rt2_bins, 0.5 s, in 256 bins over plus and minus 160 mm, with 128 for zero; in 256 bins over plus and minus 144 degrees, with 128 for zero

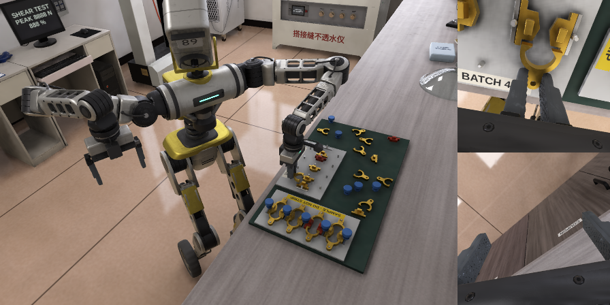R 292 -362 297, 0 0 -100, 0 100 0, 110. L 351 181 50, 0 0 -100, 47 -88 0, 15. Base. Camera 1043 -392 881, -70 34 -63, 49 87 -8

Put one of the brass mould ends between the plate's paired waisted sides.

0 128 128 128 128 128 128 0 128 128 117 128 128 128 255 128 128 128
